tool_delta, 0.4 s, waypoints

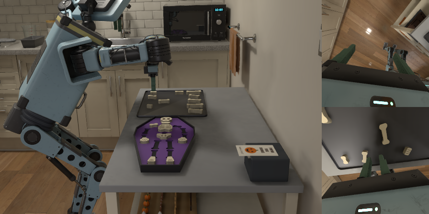R -53 482 1793, -1 100 0, 2 0 -100, 22. L -276 234 2311, 0 100 0, 32 0 -95, 110. Base. Camera 555, -1 31 95, 100 3 0

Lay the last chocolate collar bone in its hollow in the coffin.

R500383512501501509500 L500500500500500500500 B500500500
